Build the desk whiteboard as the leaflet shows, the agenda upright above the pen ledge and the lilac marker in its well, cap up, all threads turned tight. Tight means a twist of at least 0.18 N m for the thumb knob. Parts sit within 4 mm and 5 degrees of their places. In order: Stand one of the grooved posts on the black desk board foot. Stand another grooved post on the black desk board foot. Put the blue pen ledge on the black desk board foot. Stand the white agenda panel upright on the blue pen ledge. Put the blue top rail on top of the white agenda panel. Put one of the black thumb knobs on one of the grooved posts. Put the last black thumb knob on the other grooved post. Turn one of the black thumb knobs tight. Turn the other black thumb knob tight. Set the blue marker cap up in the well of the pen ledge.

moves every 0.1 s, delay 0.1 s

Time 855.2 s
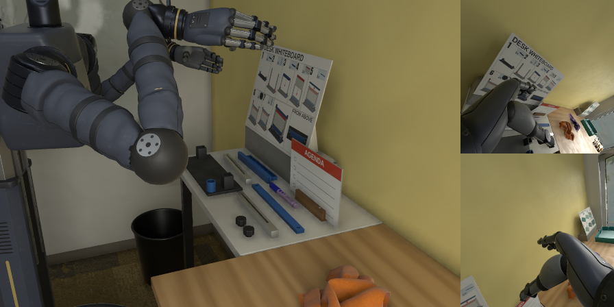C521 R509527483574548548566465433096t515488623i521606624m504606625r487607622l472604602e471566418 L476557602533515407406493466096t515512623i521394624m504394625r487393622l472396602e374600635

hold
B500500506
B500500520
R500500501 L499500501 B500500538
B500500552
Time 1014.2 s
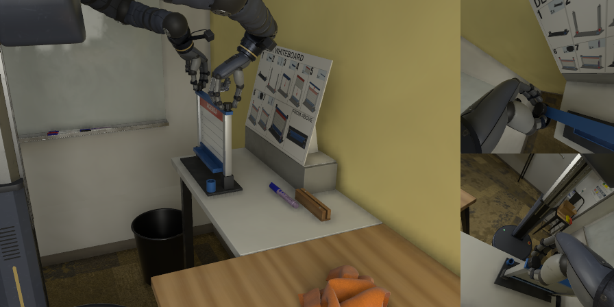C521 R497577544500600500404500472023t515528625i524566626m506565626r490540566l479539560e497504485 L472577603500600500460500409026t515473624i523432625m506431624r490460565l479461559e408521639

R500501499500536499500t501512497i499496499m500494498r500501498l501500498e504500469 L500500500500536500500t500503501i500498501m500503501e477482520
R499500499500550499500t502514497i499496498m500494498r500500497l501500497 L499500500500550500500m500505500
R499500499500554500500t502514497i499495498m500494498r500500497e501498450 L498499500499554500500t500495499i500504499m500501499r500500499
R499500499501555500500t503514496i499494498m500493497r500500497l501500497 L498499500499554500500t500489497i500509498m500503498r500500497l500500498
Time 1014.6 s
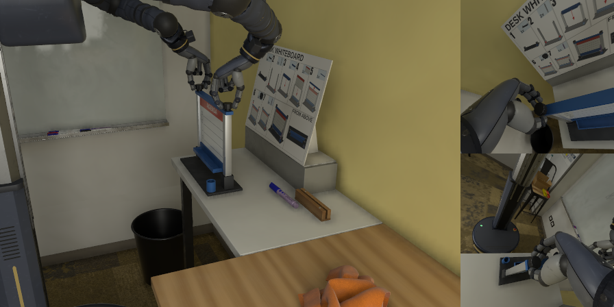C521 R497577544501600499407501537020t514529624i524565625m506564625r490540563l479539557e498504468 L472577603499600500412499453024t515474624i524433626m506437625r490460566l479461560e395512649

R500500499501554500500t503515496i499493498m500492497r500500497 L499499500499554500500t501484496i499510498m500504498e473472515
R500500499501548501500r500500497l501501498 L500500499499549500500t501487497m500505498r500500497l501500497e486469511
R500500499501539500500r500500497l500500498e498481476 L501499500499539499500i498509498r500500497
R500500499501532499500l500500498 L500499501499531499500r500500497l501499497
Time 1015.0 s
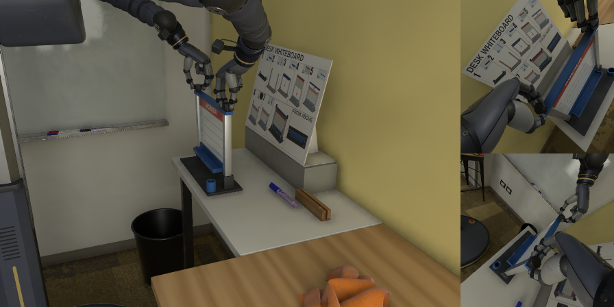C521 R497577543500600499449501586020t515530624i524565625m506564625r490540560l479539554e496501454 L471577603499600501401499516020t515471624i524434626m506438624r490460563l479461557e388503653

R500500500501529500500 L500500501499529500500r500500497
R499500500501527500500t501510497i499495499m500495498r500501498l500501498 L500500501499527500500i499510497r500500497l500500498
R499500500500524500500e503475505 L500499500500523500500r500499497l500500498
R499500500500522501500l500501499 L500500500500521500500
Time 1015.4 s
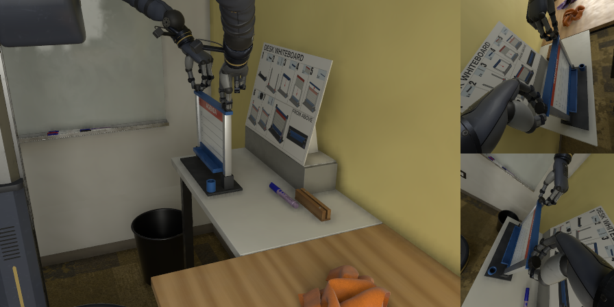C521 R496577543501600500489500599020t515529624i524565625m506564625r490540558l479540552e496492450 L472577604500600500417500555019t516471624i524434626m506438624r490460559l479460554e390495654

R499500500500522501500m500494498r500501499l500501499 L500500500500522500500
R499500500500522500500 L500499500500522500500r500499498l500499499e504514497
R499500499500527500500 L500500500500527500500e505523495
R499501499500536500500t503513497r499502499l500501500 L500500500500536500500
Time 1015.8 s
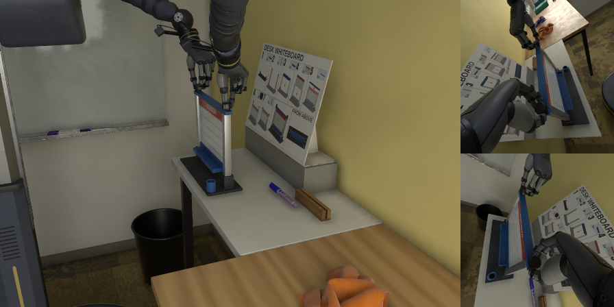C521 R496577543499600500528500596020t514529624i524565625m506564625r490541556l478541551e495495447 L472577604500600501445499583019t516471624i524434626m506438624r490459557l478459552e393500652

R500500500500543499500t503514496i499494498m500493497 L500500500500543500500m500503499r499499499l500499499
R501500501500549499500t503515496e499530518 L500500500500548500500
R501500502500554500500i498493498m499492497 L501500500500552501500
R500500502499555500500e502527542 L501500500500555501500
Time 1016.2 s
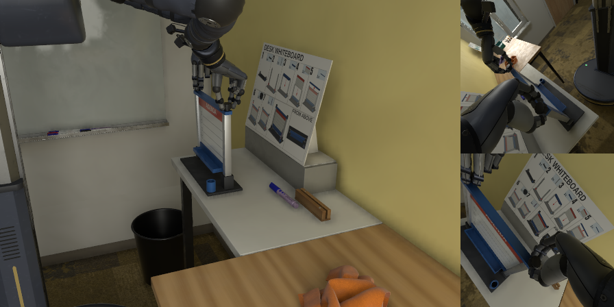C521 R496577544499600501585500553020t515529624i524565625m506564625r490543556l478542551e494509453 L472577604500600500513500599019t516471624i524434626m506438624r490458556l478458551e407505646

R500500501499555500500 L500500500500552500500
R499500500499555499500e495527549 L500500500500532500500
R498500500499552499500
R498500501498532500500
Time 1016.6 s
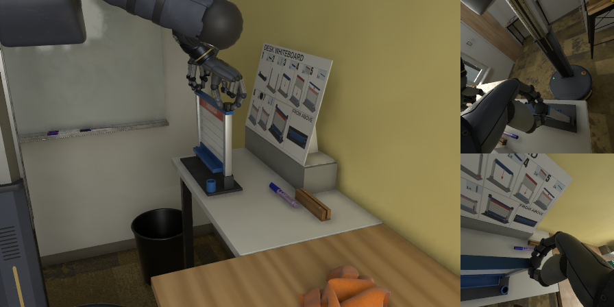C521 R496577544500600502599500484020t515529624i523565625m506564625r490543556l478542551e493518468 L472577603500600499558500581019t516471624i524434626m506438624r490458556l478458551e417506639

R498500501498511501500
R499500499499502500500t501513496i499494498m500495498
Rt501510498i500495499m501496499
R500500499
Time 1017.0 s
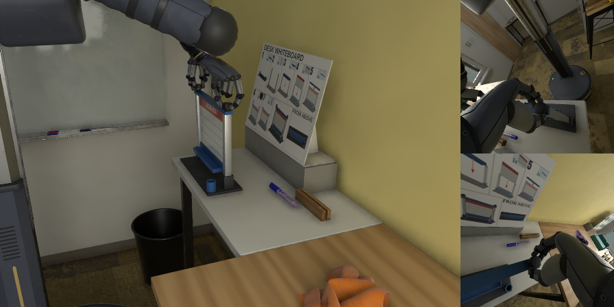C521 R496577544500600500594500465020t515529624i523565625m506564625r490543556l478542551e491523475 L472577603500600500558500582019t516471624i524434626m506438624r490458556l478458551e418506639

L499499501
Rt500511497m500495498
hold
R500500500
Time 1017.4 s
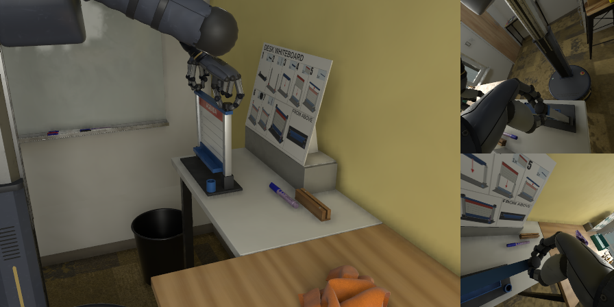C521 R496577544500600500594500465020t516529625i524565625m507564625r490543556l478542551e491523475 L472577604500600500558500582019t515471624i524434626m506438624r490458556l478458551e418506639

R500500500
hold
hold
R500500500500498500500t500505499i499498499m500497499 L500499500500499500500t500494499i499505499m500501500
R500500500500493500500t501500500i500499500m500499500 L500499500500493500500t501500500i500501500m500501500
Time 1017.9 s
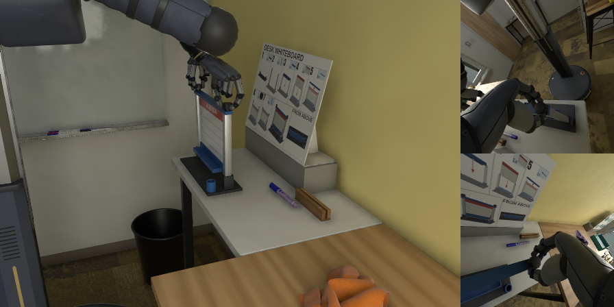C521 R496577544500600500594500465020t516529625i524565625m507564625r490543556l478542551e491523475 L472577604500600500558500582019t515471624i524434626m506438624r490458556l478458551e418506639

R500500500500474500500t500499500i500502500m500502500e507485481 L499500500500475500500t500501500i500498500m500499500e482499513
R499500499500455500500t500498500i500503500m500503500 L499500500500456500500t500502500i500497500m500497500
R499499499500447500500t499497500i500504500m500504500e507472455 L498499500500447500500t501503500i500496500m500496500
R499499499500446501500t499494500i500506500m500507500r500499502l500499501 L498499500500446500500t501506500i500495500m500493500r500501502l500501501
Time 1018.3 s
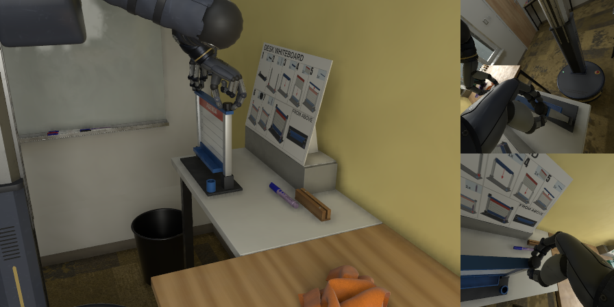C521 R496578544500600500600500502025t516527625i524567625m507566625r490543556l478542551e494517467 L472577604500600501525499597024t515473625i524432626m506436625r490458556l478458551e410506644

R499499499501450501500i500504500m500505500r501497503l500500503 L499500500500450499500t500504499r501503503l500500503e461490518
R500499499501454500500t499497500r500498506l500499503 L500500499500454499500t499502500i500498500r500501506l500501503e470483514
R501499499501460500500i499500500r500499504l501498506 L500499499500459499500m500498500r500500504l501502506
R501500500501467501500 L500500499500467499500i500501499r500500503
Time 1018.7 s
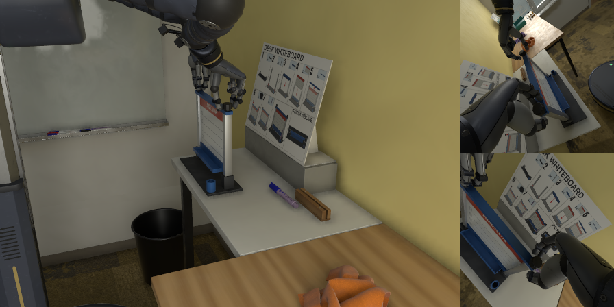C521 R496577544500600499571500571036t515522625i524572626m507572625r490540559l478541553e494506450 L472577604499600501451499587034t515478624i524428626m506429625r490460560l478459554e394501652

R500500500501472501500r500500502l500500503e502479495 L499500499499473499500r500500502l500500503e491489504
R501499500500474500500r500500502l500500502 L499500500499474500500r500500502l500500502e495488503
R501499500500476500500r500500502 L500500500500475500500r500500502
R500500501501478501500r500500502 L500499499500478500500r500500502
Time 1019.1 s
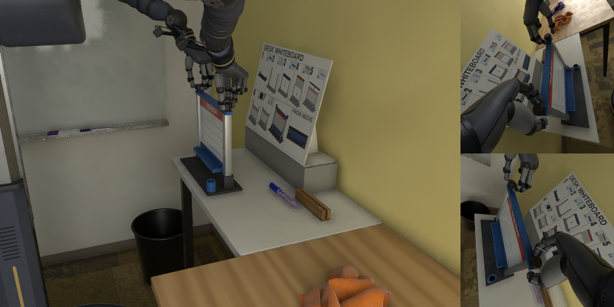C521 R496577543500600499532501595036t515521625i523572625m507572625r490540563l478540558e495497447 L471577604499600500418499557035t515478625i524429625m506428625r490460563l478460558e390496654

R500500500500479501500r500500502 L500500499500479500500r500500502
R501499500500480500500r500500502 L500500500500480500500l501500500
R502499500500481499500e502494507 L500500500500480499500
R501500500500480500500e499516497 L500500500500480499500
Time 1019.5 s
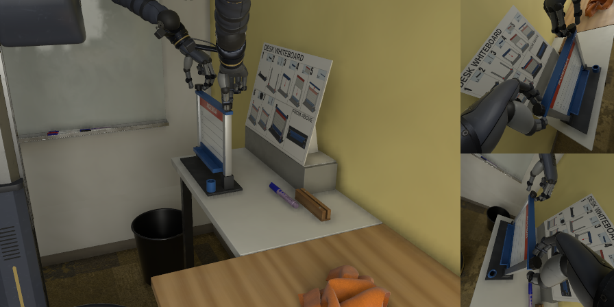C521 R496577543500600500500500600036t515521625i523572625m507572625r490540565l478539559e497486453 L471577603499600500404499528035t515478625i524429625m506428625r490460566l478461559e387500654

R499501499500476501500e497532493 L500500499500476500500
R500500499500470500500e496538496 L501499499501470500500
R500500499500467500500e496537503 L501499499501467500500
R500500500500462500500 L501500499500462500500e522516490
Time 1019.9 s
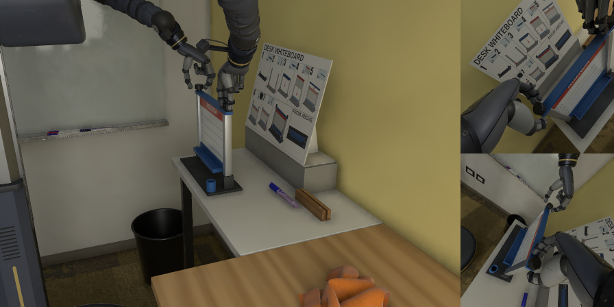C521 R496577544500600499464501593036t515521625i523572625m507572625r490540566l478539559e496497451 L471577603500600500400500490035t515478625i524429625m506428625r490460566l479461559e388506652

R500500501500453500500 L500501500500454500500
R501500502500447500500 L500501500500448500500
R501500502500445500500e504503552 L501501500500446501500e541524472
R500501501499445500500 L500500499501458501500
